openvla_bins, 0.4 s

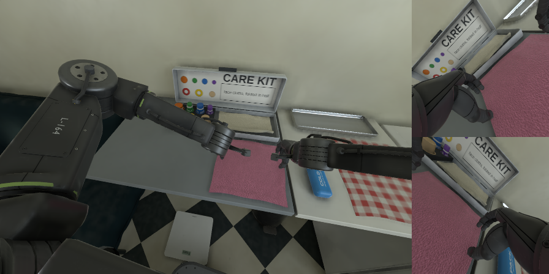R 262 78 561, 2 65 76, 20 -75 63, 44, tips 13 11 104, 20 67 105, 5 68 105, -9 34 56, -18 33 50. L 65 50 589, 1 65 76, -21 74 -63, 44, tips 12 -11 105, 20 -68 105, 5 -68 105, -8 -34 56, -18 -33 50. Base. Head 16 46. Camera 511, 0 -69 -72

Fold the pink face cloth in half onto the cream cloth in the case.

128 129 127 128 128 128 139 128 128 128 128 128 128 128 128 128 128 128 128 128 128 128 128 129 127 127 127 127 140 128 128 128 128 128 128 128 128 128 128 128 128 128 128 128 128 128 128 128 128
